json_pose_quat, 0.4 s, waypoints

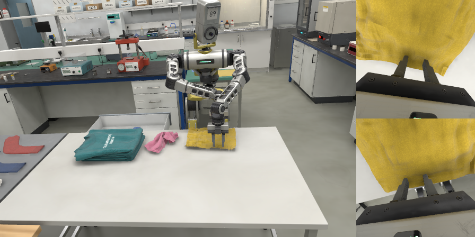R 402 71 821, 0 0 -100, -8 -100 0, 38. L 598 57 822, 12 -1 -99, 8 100 0, 39. Base. Camera 1835 15 1571, -90 -12 -42, -9 99 -8
{"right": {"position": [0.402, 0.071, 0.821], "rotation": [0.000, 0.999, -0.041, 0.000], "gripper": 0.038}, "left": {"position": [0.598, 0.057, 0.822], "rotation": [0.060, 0.038, 0.998, -0.001], "gripper": 0.039}, "base": [0.000, 0.000, 0.000]}

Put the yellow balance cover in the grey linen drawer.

{"right": {"position": [0.403, 0.071, 0.814], "rotation": [0.000, 0.999, -0.040, 0.001]}, "left": {"position": [0.598, 0.057, 0.817], "rotation": [0.060, 0.037, 0.997, -0.002]}}
